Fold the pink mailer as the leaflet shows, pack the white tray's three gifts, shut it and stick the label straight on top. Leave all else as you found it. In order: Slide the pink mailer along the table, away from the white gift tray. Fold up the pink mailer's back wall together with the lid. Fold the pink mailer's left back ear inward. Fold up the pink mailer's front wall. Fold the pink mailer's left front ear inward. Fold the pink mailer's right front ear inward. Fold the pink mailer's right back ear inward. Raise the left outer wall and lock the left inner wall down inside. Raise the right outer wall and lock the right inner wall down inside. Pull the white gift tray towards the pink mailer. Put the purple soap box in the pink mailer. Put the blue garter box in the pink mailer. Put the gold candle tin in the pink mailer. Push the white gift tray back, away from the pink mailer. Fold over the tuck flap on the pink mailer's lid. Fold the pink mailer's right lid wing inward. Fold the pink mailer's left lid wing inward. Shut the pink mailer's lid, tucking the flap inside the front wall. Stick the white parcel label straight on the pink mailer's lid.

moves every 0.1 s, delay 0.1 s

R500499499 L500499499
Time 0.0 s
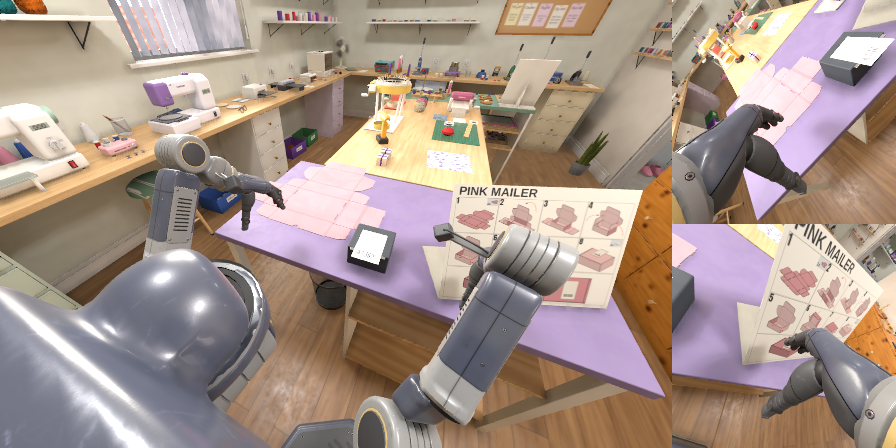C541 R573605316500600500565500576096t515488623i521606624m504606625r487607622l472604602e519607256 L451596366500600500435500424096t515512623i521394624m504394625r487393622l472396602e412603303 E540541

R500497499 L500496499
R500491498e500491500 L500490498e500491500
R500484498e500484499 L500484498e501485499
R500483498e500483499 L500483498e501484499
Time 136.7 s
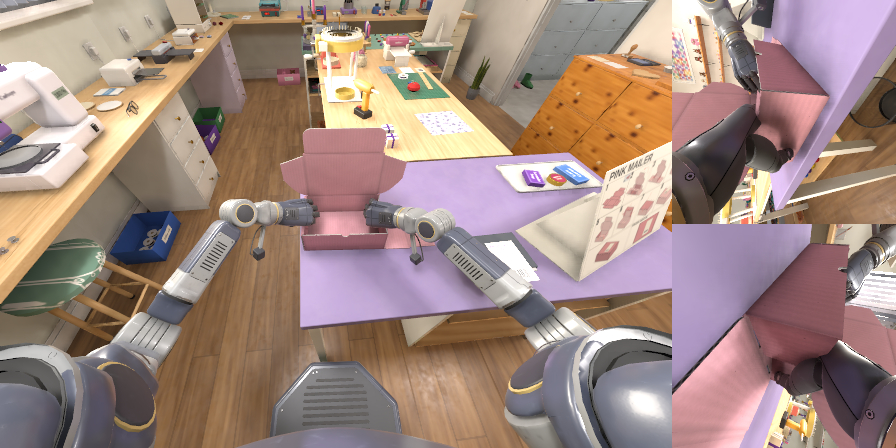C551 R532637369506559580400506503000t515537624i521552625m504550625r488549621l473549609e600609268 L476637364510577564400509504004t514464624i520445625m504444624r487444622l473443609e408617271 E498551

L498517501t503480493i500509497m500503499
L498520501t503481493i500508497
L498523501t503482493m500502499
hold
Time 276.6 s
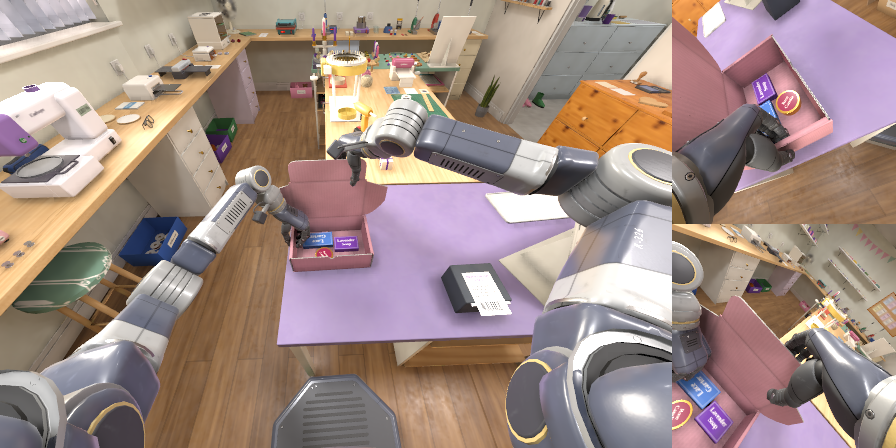C549 R506589370491598519461479590060t515509625i521584626m504584625r487585621l472587609e593549304 L466646354484597484402482493008t515467625i521444626m504443626r487443622l472443609e418602294 E497549

Lt501490498i500504498m500503499r500501499l500504500
Lt503473490i499511494m500508497r500503499
Lt505460480i498519490m501512495r501505498l501502499
Lt506458476i498522489m501512494r501505498l501503499
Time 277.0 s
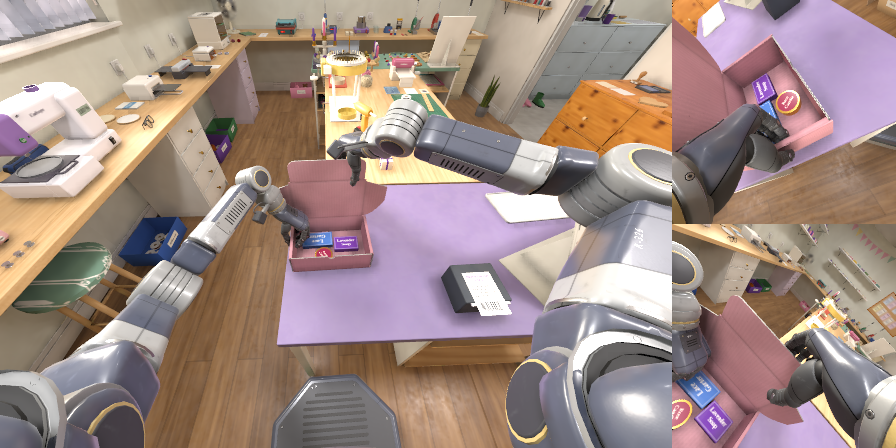C549 R506589370491598519461479590060t515509625i521584626m504584625r487585621l472587609e593549304 L466646354484597484402482493005t515465624i521445625m504445625r487444621l472447610e419602294 E497549

hold
hold
Lm500512494
Li497523489
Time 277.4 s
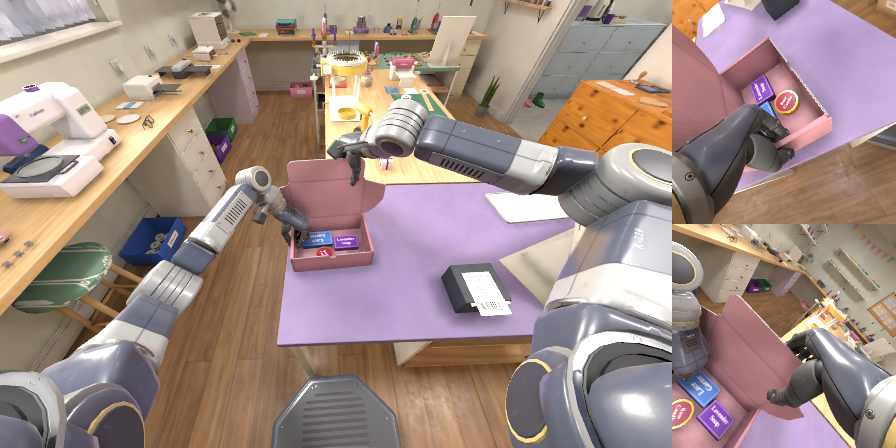C549 R506589370491598519461479590060t515509625i521584626m504584625r487585621l472587609e593549304 L466646354484597484402483494004t516464624i522445625m504445625r488445621l472448609e419602294 E497549

hold
L500500499
L500502499
L500504499
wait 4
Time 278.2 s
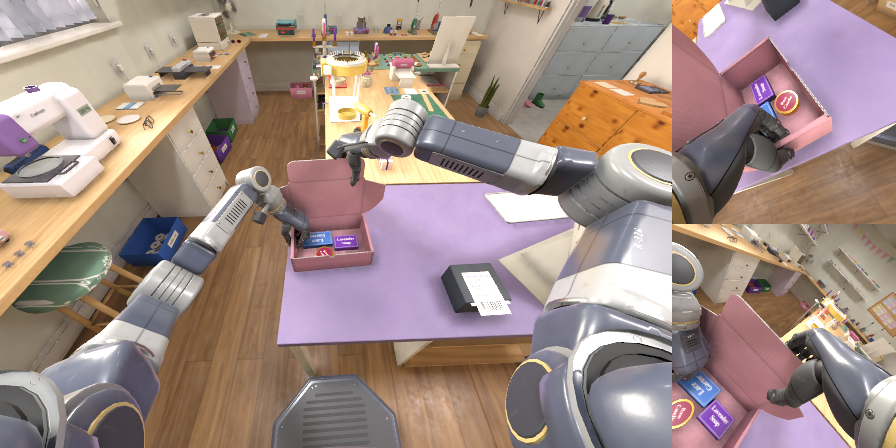C549 R506589370491598519461479590060t515509625i521584626m504584625r487585621l472587609e593549304 L466646354484598485402483493004t516464624i522446625m504445625r488445621l473448609e419602294 E497549

R501501489 Ll501503499
R502502478
R502502474
R501502474
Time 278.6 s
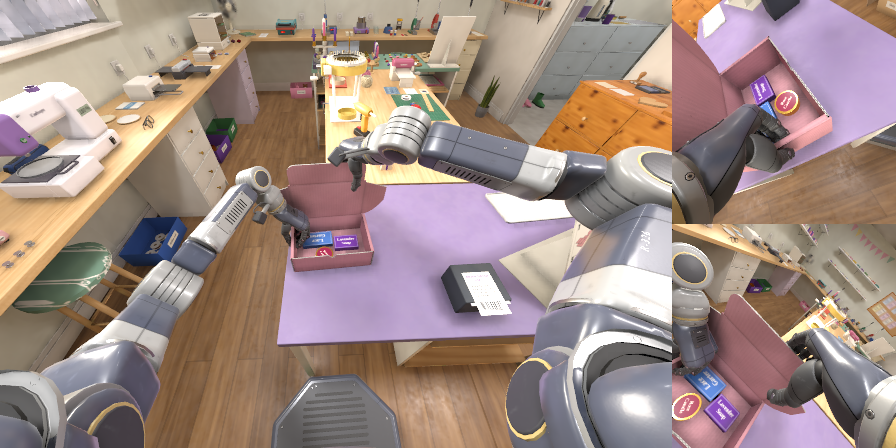C549 R507589365491598520461479590061t515509625i521586626m504584625r487585621l472587609e595549303 L466646354484598485402483493004t516464624i522446625m504445625r488445621l473448609e419602294 E497549

R501505475e507498494
R501509475i500496500e507499494
R500513476i501494500
R500517478
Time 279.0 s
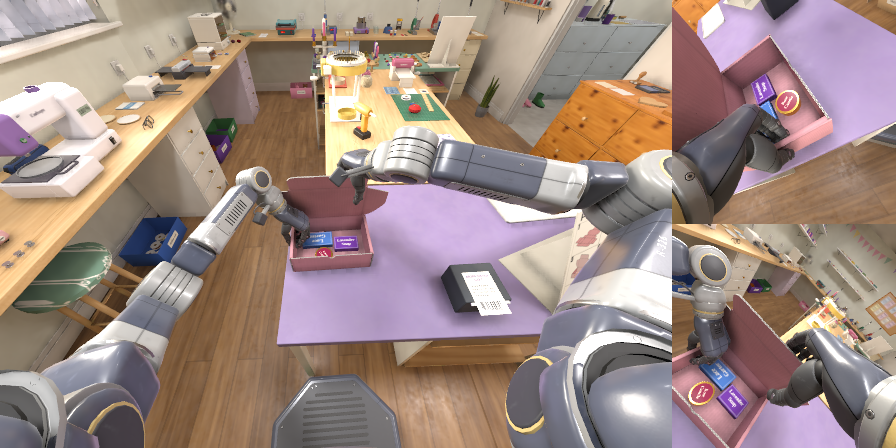C549 R508591355491597521462478590064t515509625i520590625m504586625r487585621l472587609e599549300 L466646354483598486402482494004t515465624i522447625m504446624r488445621l472448609e418602294 E497549

R500522482i501491500
R499525486i501491500m500498500
R499528492i501492500e501512501 Li497521489l503503499
R499529498i501493500m500496500
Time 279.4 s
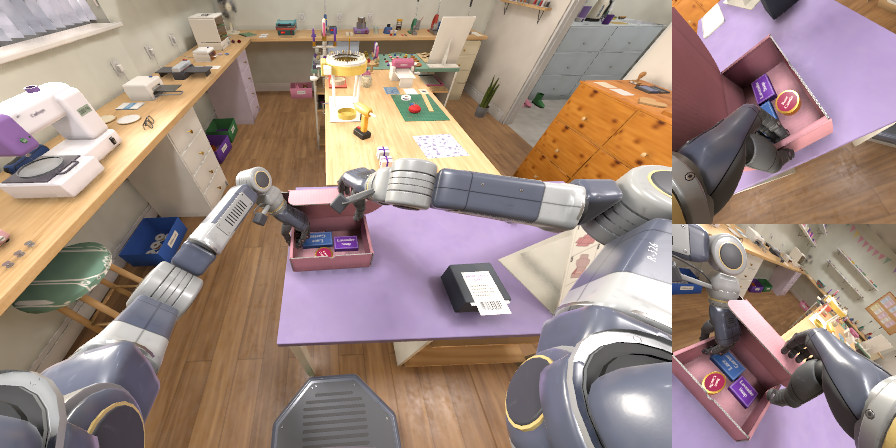C549 R508599349491597521462477590062t515509625i521584625m503588625r487585621l472587609e600553299 L466646354483598487402482494004t515465624i522447625m504446624r488445621l472448609e418602294 E497549

R499526505i500499500m501494500
R499520512i500504500
R499512510m500497500
Rm500501500
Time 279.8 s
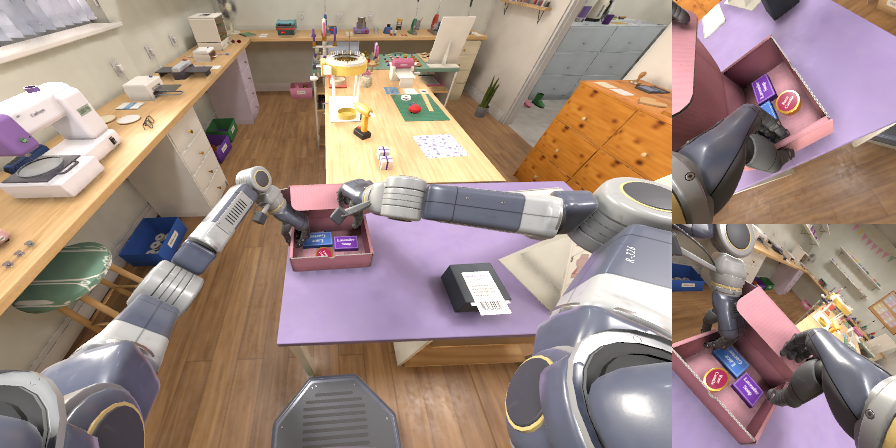C549 R508608351491598520461478589059t515509625i521582625m504583625r488584621l472587609e600559300 L466646354484598485402483494004t516465624i522447625m504446624r488445621l473448609e419602294 E497549

Rr500501501
Rm500502500
hold
hold
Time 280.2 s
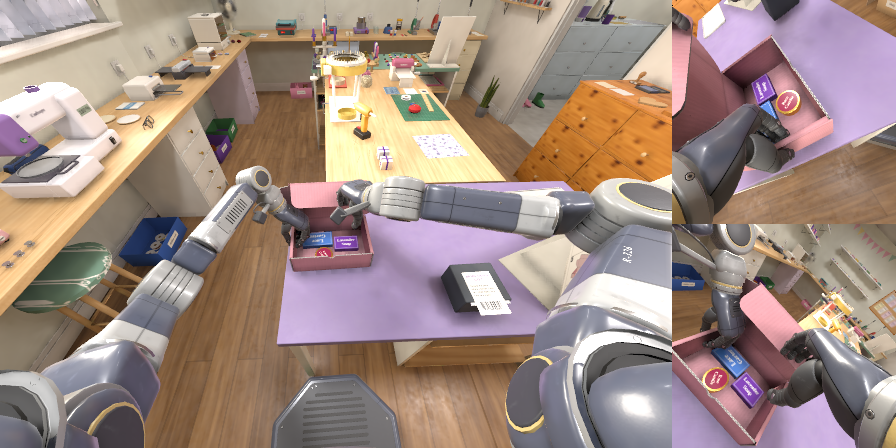C549 R508609351491598520461478590060t515509625i522584625m504584625r487584622l472587609e600559300 L466646354484598485402483494004t516465624i522447625m504446624r488445621l473448609e419602294 E497549

Lt505459477r500503499l501503499
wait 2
R500490495
R501478490r500502500e503483497
R500472495
R499472504r500501500
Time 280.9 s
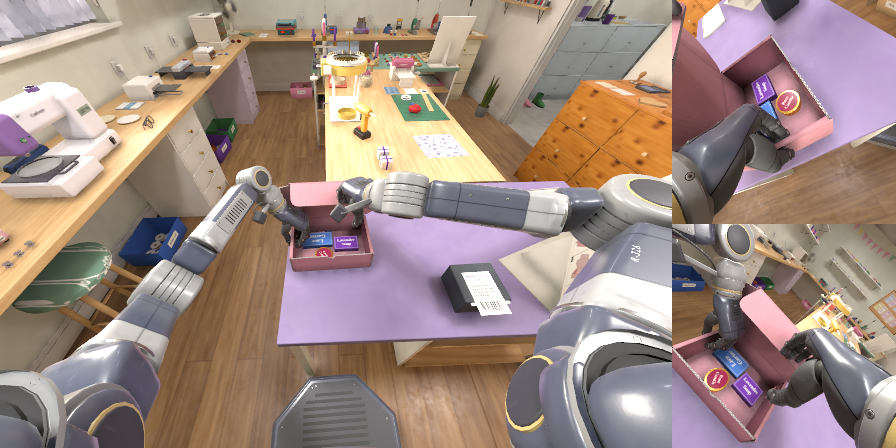C549 R508604349491598520461478590060t515509625i522584625m504584625r487585622l472587609e600556299 L466646354484598485402483494004t516465624i522447625m504446624r488445621l473448609e419602294 E497549

R499473511r500499500
R501475515t500502499i499499500r500498500l500499500
R510479514498501504500t500504499i499497500m500499500r500498500e508494492
R521483511496502509500t501512499i499492500m500496500r500497500l500498500e520504482
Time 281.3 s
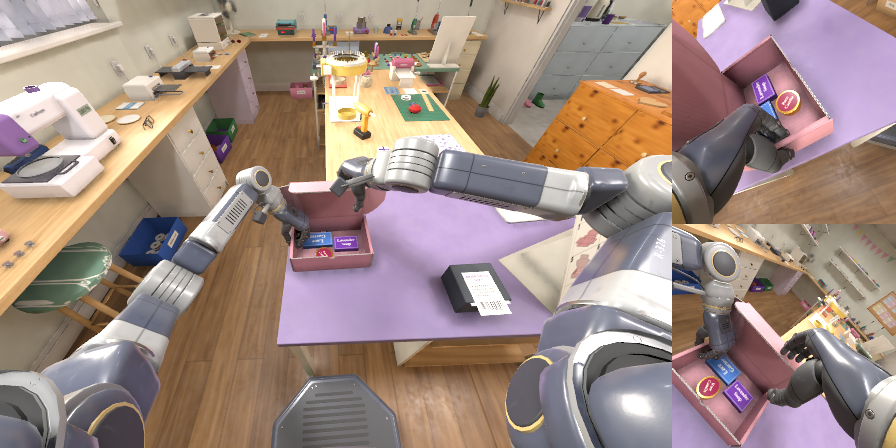C549 R508592353492598519461479590060t515509625i521584625m504584625r487585622l472586609e599550299 L466646354484598485402483494004t516465624i522447625m504446624r488445621l473448609e419602294 E497549

R533487507494502513500t500504500i500498500m500499500e529514472
R540492504493503516500t500510500i500495500m500496500r500497500l500497500e531522466
R541495505493503517500t499496500i500502500m500499500e529528464
R539498507493503517500t500497500i500501500m500498500r500498500
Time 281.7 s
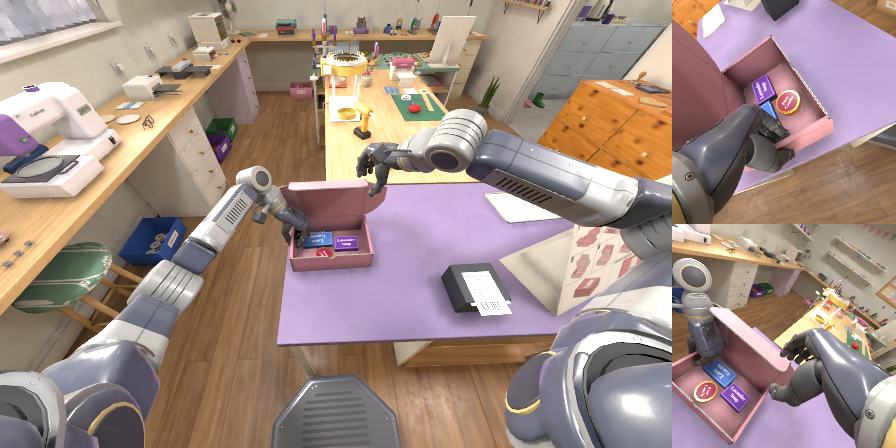C549 R520586356474596512468480593048t515518624i521579625m504581625r488582622l472584609e610554288 L466646354484598485402483494004t516465624i522447625m504446624r488445621l473448609e419602294 E497549

R535504511493503516500t500495500
R531512515493503516500
R527520519493503517500
R525525522493503517500
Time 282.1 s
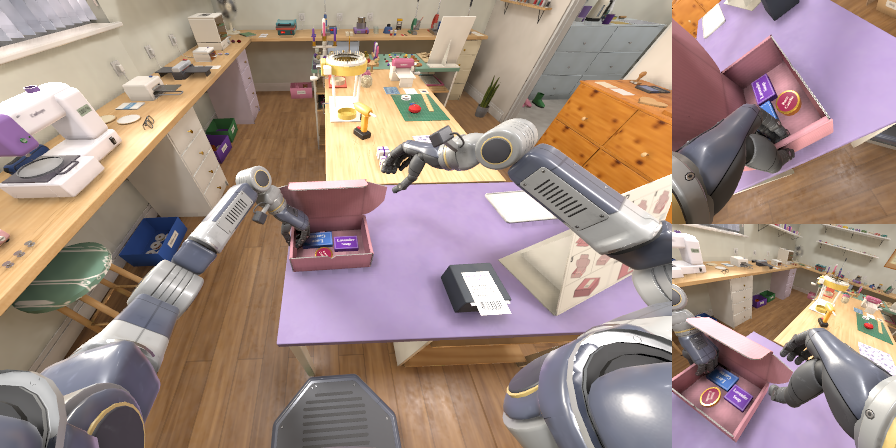C549 R535588361451587504477483596050t515515624i521579625m504580625r488580622l472582609e617569277 L466646354484598485402483494004t516465624i522447625m504446624r488445621l473448609e418602294 E497549

R523527523493503516500e491533499
R521528523493503515500
R519528524493504515500
R515529525493505516500
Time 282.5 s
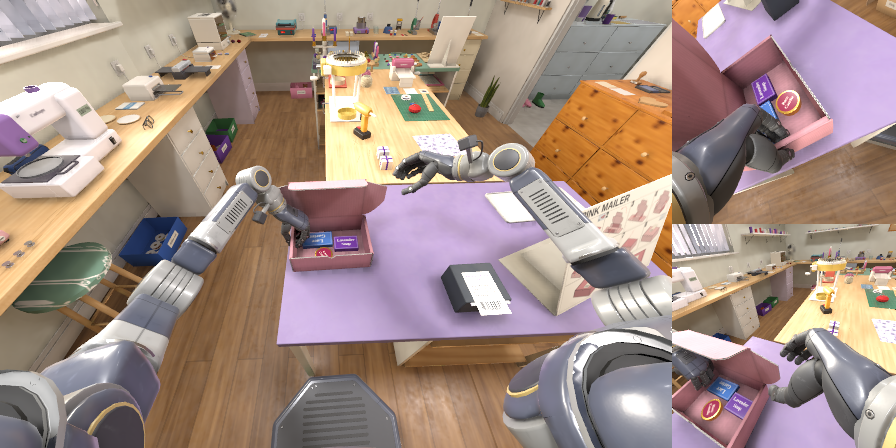C549 R546599371430572498485489598050t515515624i521579625m504580625r488580622l472582609e613585276 L466646354484598485402483494004t516465624i522447625m504446624r488445621l473448609e418602294 E497549

R506531527494507515500
R499532530495510514500
R494532531496511514500e477518515
R492531529496511512500 Lr501504498l500504498
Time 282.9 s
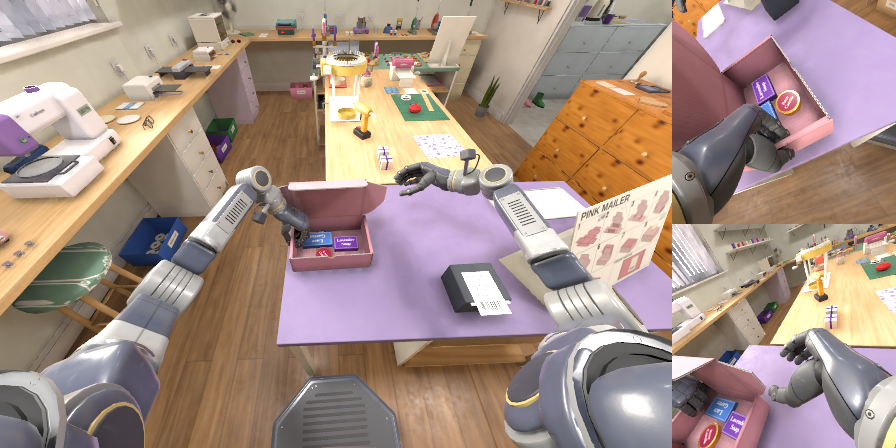C549 R549612384415553500497496600050t515514624i521579625m504580625r488580622l472582609e604596280 L466646354484597485402483494004t516465624i522447625m504446624r488445621l473448609e418602294 E497549

R494519518497507507500
hold
hold
R500499499
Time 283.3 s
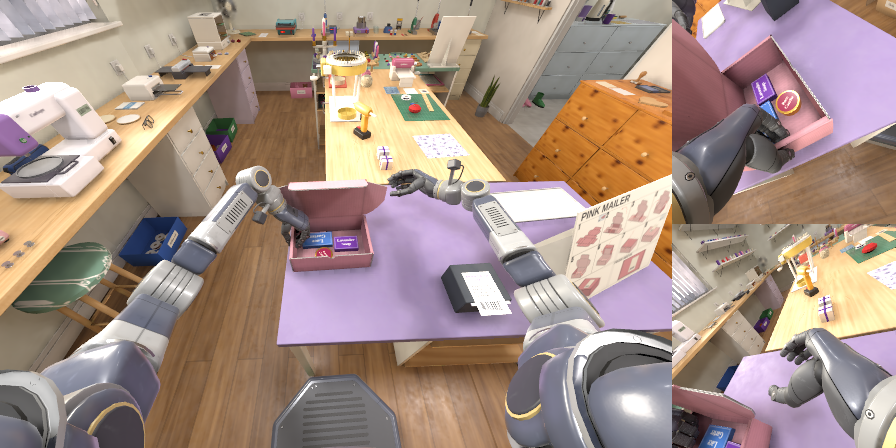C549 R547620392410542507507500600050t515514624i521579625m504580625r488580622l472582609e597601284 L466646354484597485402483494004t516465624i522447625m504446624r488446621l472448609e419602294 E497549

hold
R497500499
R487502495 Lr500503499l502503499
R477506491
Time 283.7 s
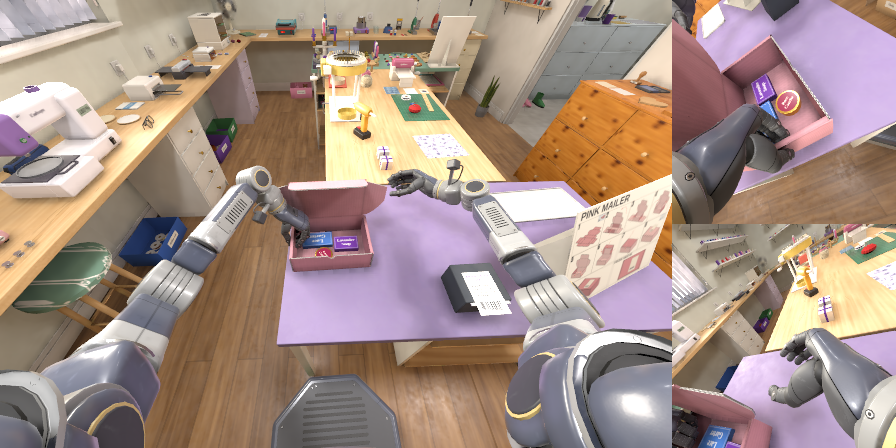C549 R546620392410542507508500600050t515514624i521579625m504580625r488580622l472582609e597601284 L466646354484597485402483494004t516465624i522447625m504446624r488446621l472448609e419602294 E497549

R473507488500499500500
R475507487500498500500
R483505482500496500500
R489503476500493500500e504505490
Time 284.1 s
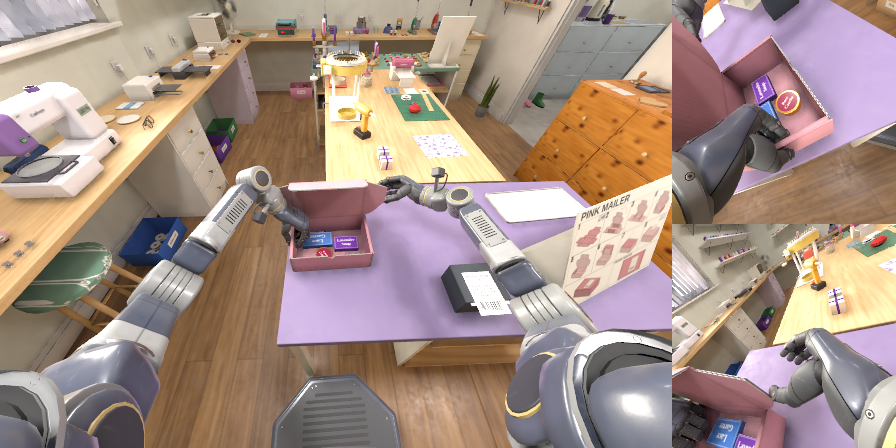C549 R536624387410542505506500600050t514515624i521579625m504580625r488580622l472582609e596605282 L466646354484597485402483494004t516465624i522447625m504446624r488446621l473448609e419602294 E497549

R489503473500492500500e504504490
R485502474500492500500e502505491
R480501477500494500500t501497501e500505493
R475500482t501495501e499504495
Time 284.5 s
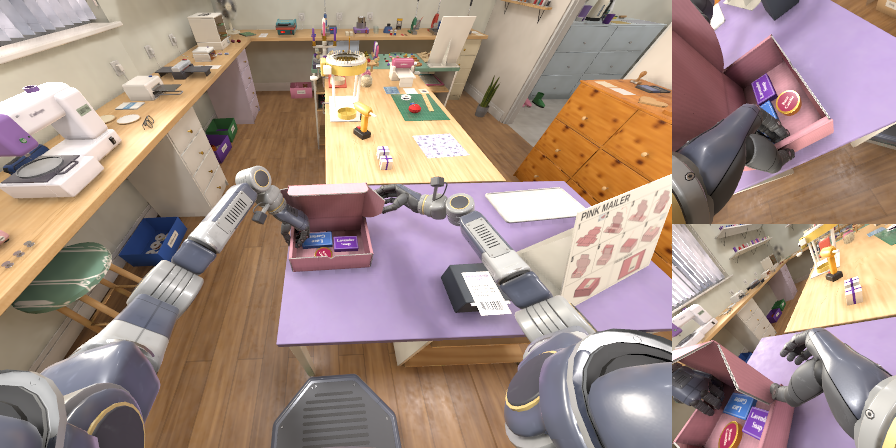C549 R530625376410542495495500600047t514518624i521579625m504580625r488580622l472582609e597607277 L466646354484597485402483494004t516465624i522447625m504446624r488446621l473448609e418602294 E497549

R473498490500499500500
R473497497t501498500r500498500l500498500
R477497502t502505500i500498500m500499500
R483498504t502514499i500494500m500497500r500496500l500496500
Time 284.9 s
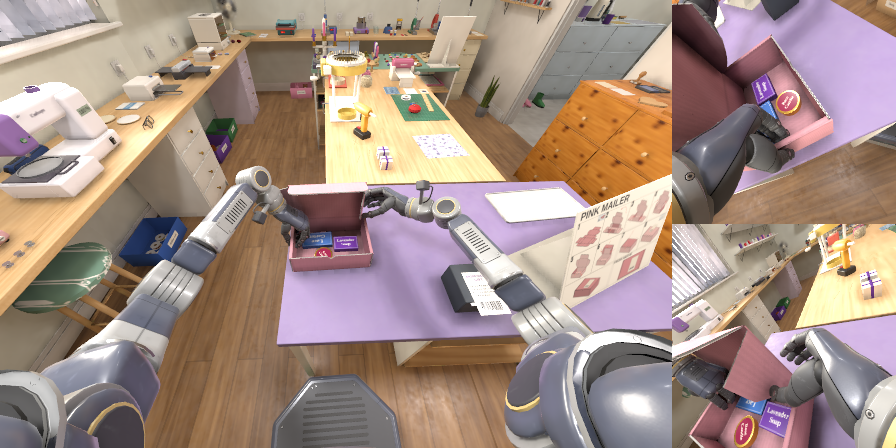C549 R520624373410542493493500600050t514515624i521579625m504580625r488579622l472581609e596608277 L466646354484597485402483494004t516465624i522447625m504446624r488446621l473448609e418602294 E497549

R489499502t503525495i500488498m500494499
R494499501i500489498r500496500l500496500
R496499500t502512497i500492499m500494499r500496500l500496500
R497499500t500502500i500493499r500493500l500493500
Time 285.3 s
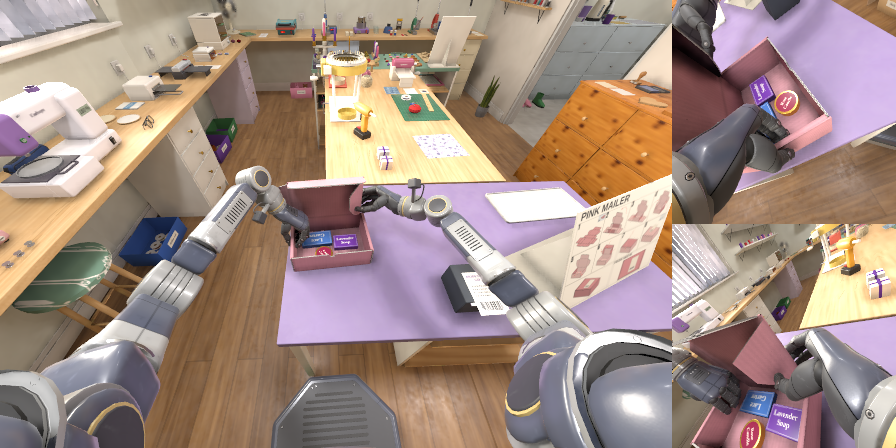C549 R516624374410542494493500600021t516536621i521571624m504573624r488574622l472576609e595608279 L466646354484597484402483493004t516465624i522446625m504446624r488446621l473449609e418602294 E497549

R496500500t500504499i500491499m500496500
R496500500t501508498i500490498m500495500r500495500l500496500
R495500499t502511497r500496500l500497500
R495500499t502512496i500492498m500496499r500496500l500496500
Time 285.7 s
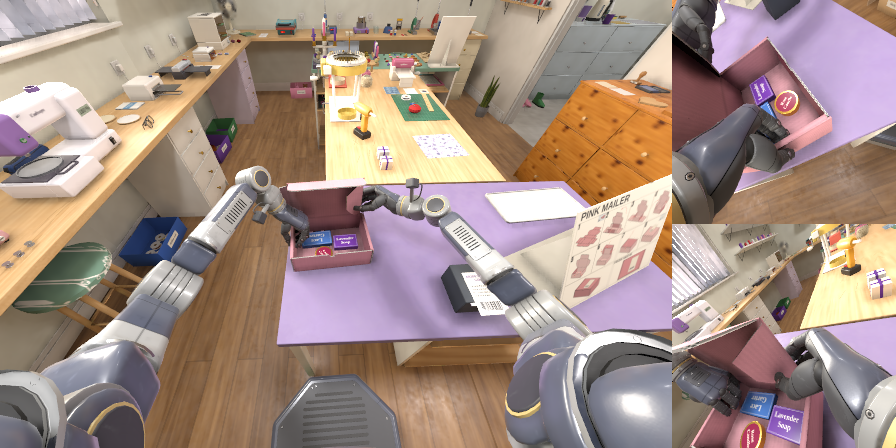C549 R515624374410542494493500600014t515537621i521565624m504568624r488568622l472570609e595608280 L466646354484597484402483493004t516465624i522446625m504446624r488446621l473449609e418602294 E497549

R495499499t501512496i500491498m500495499r500496500l500496500
R495499499t501511496i500490498m500495499r500495498
R495499499t501510497i500490498m500495500r500494498l500498500
R496500499t501510496i500491497m500495499l500497500
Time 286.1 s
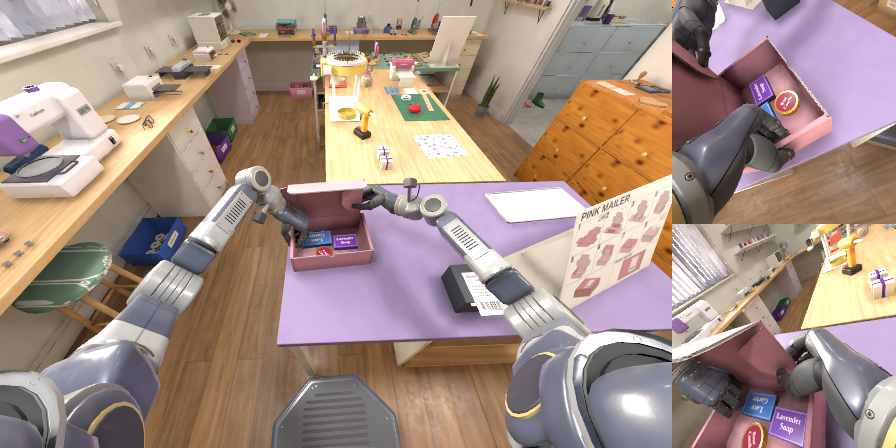C549 R514624375410542494493500600004t515544620i521561623m504563623r487564621l472566609e594608280 L466646354484597484402483493004t516465624i522446625m504446624r488446621l473449609e418602294 E497549

R495500499t502511496i500490497m500495499l500497500
R494500498t502513495i499490497m500495499l500497500
R494500498t502515494i499489497
R493501498t502516493i499488496m500494498r501497499l501498499
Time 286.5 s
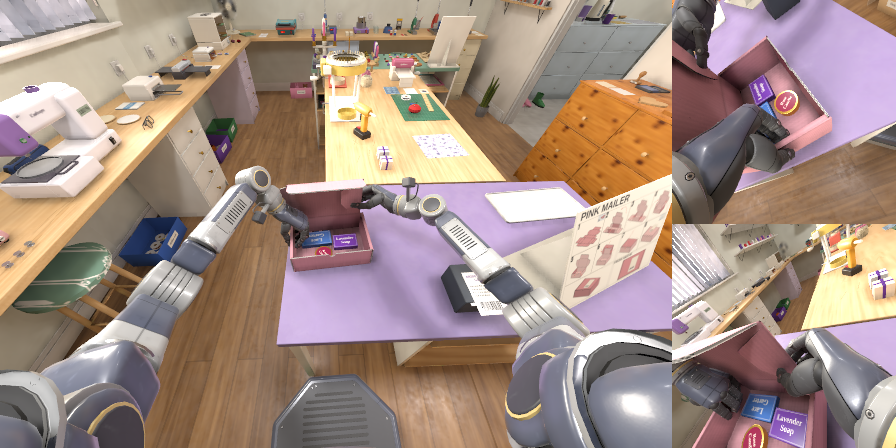C549 R513624375410542495494500600002t515543620i521560623m504561624r487563621l472564609e594608281 L466646354484597484402483493004t516465624i522446625m504446624r488446621l473449609e418602294 E497549

Rt502518492i500487495l501497499
Rt503519492i500486495m501493497
Rt503520491i500485495m501492497l501499500
Rt503520490r500496499
Rt503522489i499483493m500491496l500498500
hold
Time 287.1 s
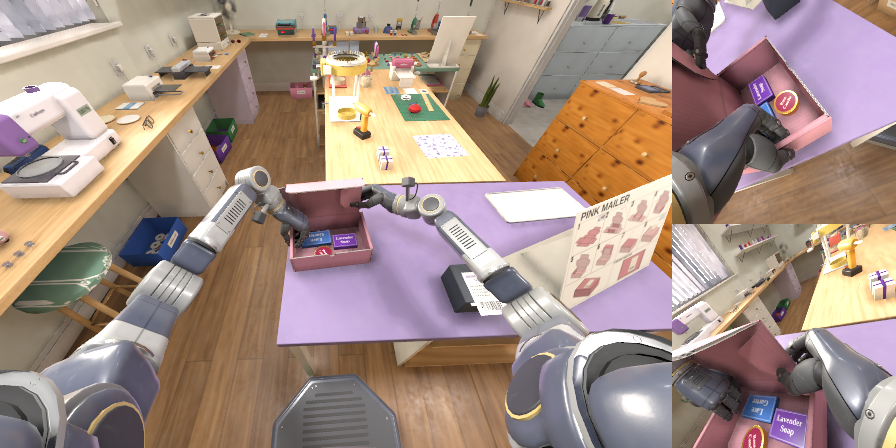C549 R513623376409542495494499600001t515544621i522559624m504561624r488562621l472563609e593607281 L466646354484597484402483493004t516465624i522447625m504446624r488446620l473450609e418602294 E497549

Rt503524488i498482493m500490496
hold
Rt504526486i499481492m500490496r500495499l501497499
hold
Rt505527485i500480491m501489495
Rt505528484i499479491r501494498
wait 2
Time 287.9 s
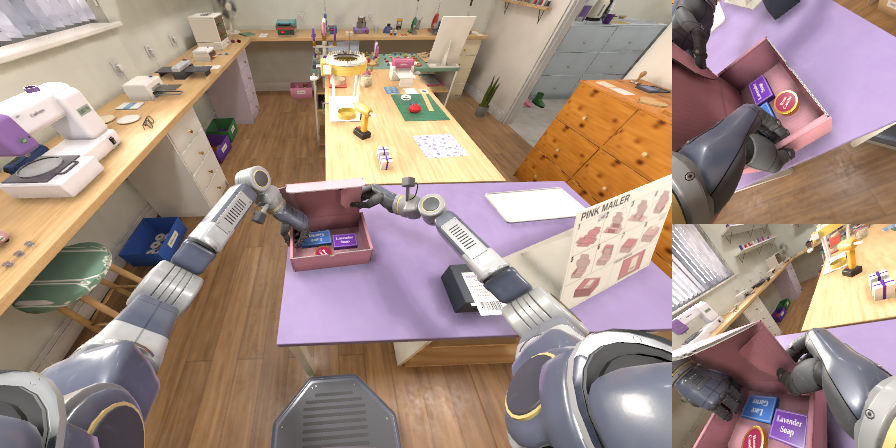C549 R513623376409542495494499600001t514544621i519559624m504561624r487562621l472562609e593608281 L466646354484597484402483493004t516465624i522446625m504446624r488446620l473450609e418602294 E497549

R494502495t505525487i503481492l501499500
R494502494t504518492i503485494m500493497r500496499e502498501
R495502493t501506498i501495499m500497499r500499500 Lt503459477
R495502493t500499500i499501500m500501500r500501500l500500499
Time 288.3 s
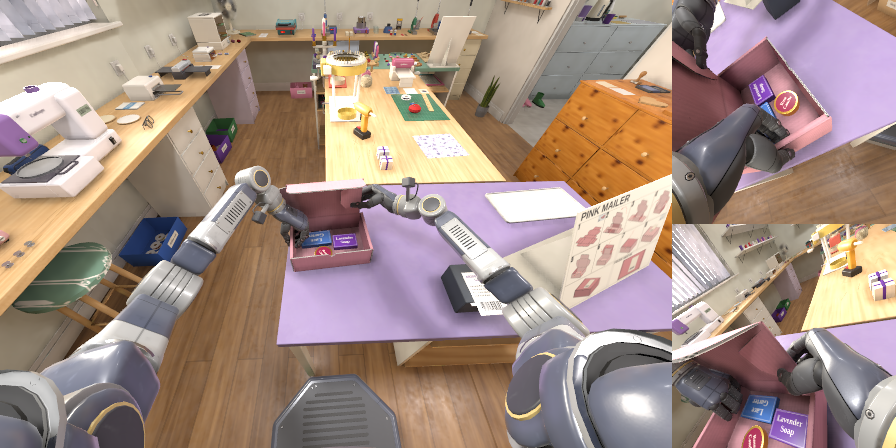C549 R513623375409542495494499600001t514544621i519559624m505561624r488562621l471562609e594607281 L466646354484597484402482493004t516465624i522447625m504446624r488446620l473450609e418602294 E497549

R495502493t500498500i498502500m500502500r500502500l500502500
R496501493t500500499i499500500m500499500r500500499l500501500
R498501494t500499500i499500500m500500499r500500499l500501500
R499501495t500495500i499503499m500504499r500504500l500504500
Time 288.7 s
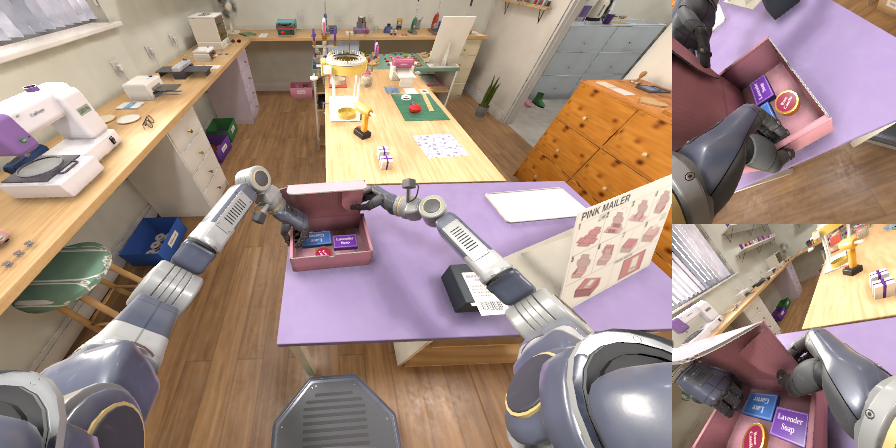C549 R513623374410542494494499600007t513541622i517562625m504563625r487564622l471565609e595607280 L466646354484597485402483493004t516465624i522447625m504446624r488446621l473449609e418602294 E497549

R499501495t501485502i501510500m500510500r500508500l501507500
R499501495t502485502i502507500m500507501r500506500
R501500497t503481502i502509500m500506501r500507500l500509500
R503500498t503484501i503504500l501508500
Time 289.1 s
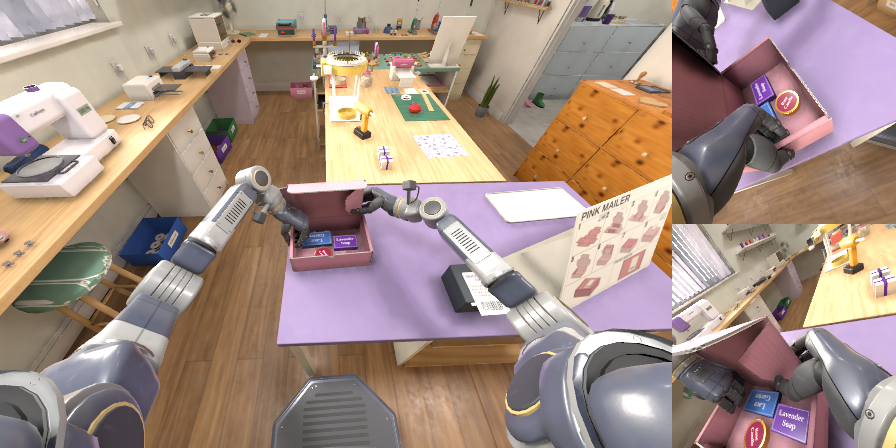C549 R513624372410542494493500600027t513528623i518570625m504571625r487571621l472571609e595608279 L466646354484597485402483493004t516465624i522447625m504446624r488446621l473449609e419602294 E497549

R507499497t503484500i502505500m500504500r500506500l501507500
R513498496t502488500i502503501m500504501
R518498496t501493500i501504501m500504501r500503500l500503500
R521498497t499502500i501501500m499500500r500499500l500499500
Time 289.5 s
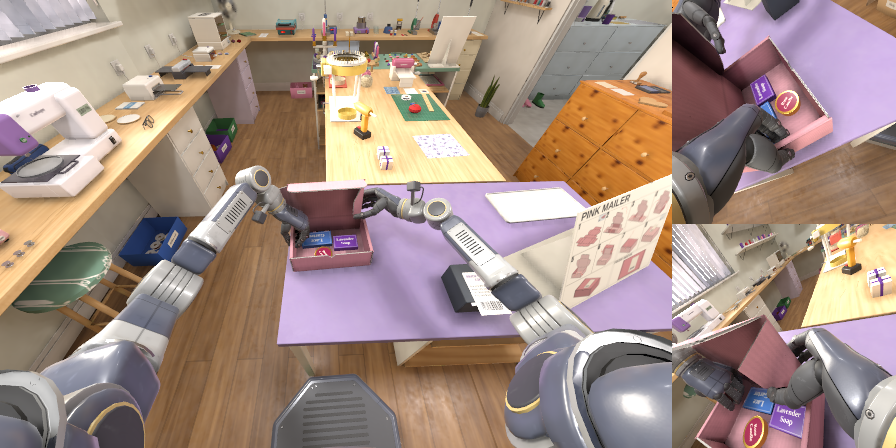C549 R516623371410542494493500600052t517509624i520576625m504576625r487578621l473580609e597608277 L466646354484597485402483494004t516465624i522447625m504446624r488446621l473449609e419602294 E497549

R526498499t499514500i500495500m500496499r500492500l500493500e506498493
R529498500t500526497i500489498m500492498e507496494
R529497498500500498500t502536491i499481496m501490497r500499500l500499500e508495494
R524496495501500495500t503535488i499481495m500489497e510494493
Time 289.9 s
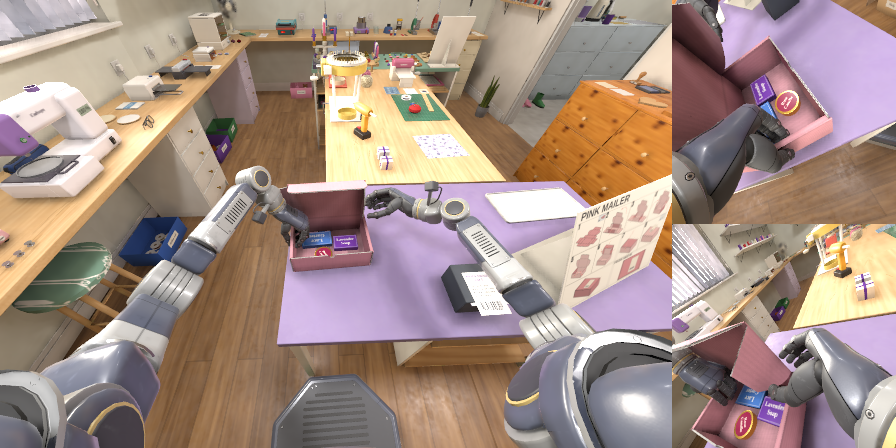C549 R528623370410543494493500600031t516526623i521570624m504573625r487572621l473574609e600607272 L466646354484597485402483494004t516465624i522447625m504446624r488446621l473449609e419602294 E497549

R513493487503500491500t498487503i500508502m500503501e515490490
R502491478504501487500
R496490473505501484500
R493489471505500483500m500503501
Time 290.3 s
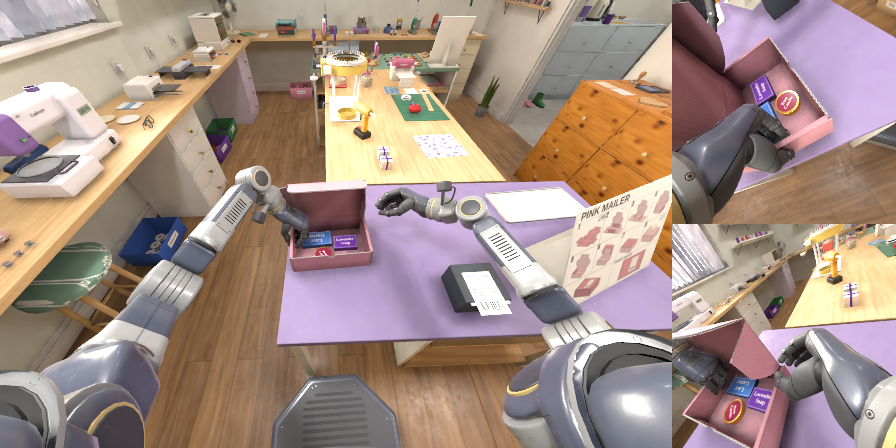C549 R533621365416554496494497600027t515529623i521570625m504572624r487575621l473577609e606604268 L466646354484597484402483494004t516465624i522447625m504446624r488446621l473449609e418602294 E497549

R492489470505500483500
R492489470504501483500
R492490471504501483500e514475498
R490492473505500483500i500499500e508481503
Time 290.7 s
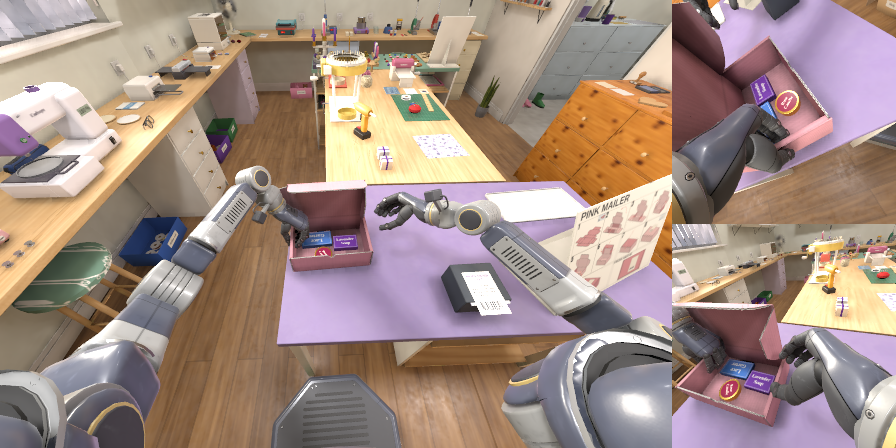C549 R531617353433574502494492599040t514520624i521574626m504574625r487575621l473577609e614593263 L466646354484597485402483493004t516465624i522447625m504446624r488446621l473449609e419602294 E497549

R483496476505500483500
R475500479505499483500t501501500m500499500r500499500l500499500
R467506485505499483500
R460512489505498483500i500499500r500498500
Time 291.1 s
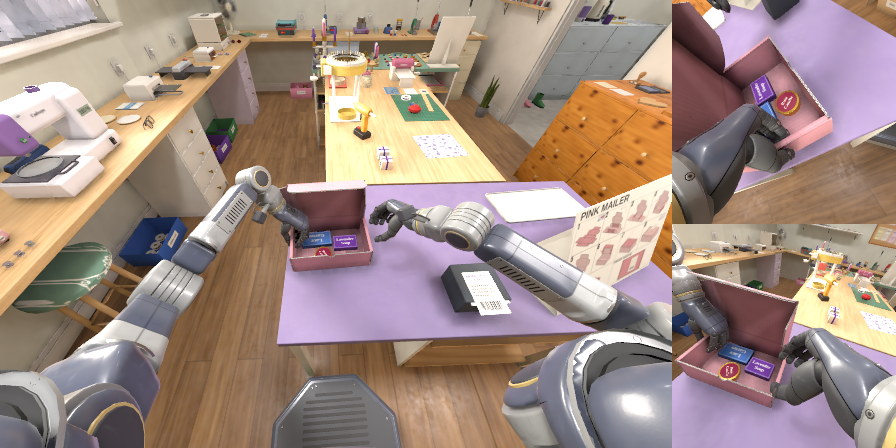C549 R523616341457590509490486598039t515520624i521574626m504574625r487574621l473576609e613589273 L466646354484597485402483493004t516465624i522447625m504446624r488446621l473449609e419602295 E497549

R456513491506498483500t500501500m500499500r500499500l500499500e465504555
R456513491506498483500r500499500l500499500e456500556
R456514491506498483500t500505499i500497499m500498499l500499500e448499553
R459516491506498484500t500502500i500498500m500498500r500499500l500498500e445499545
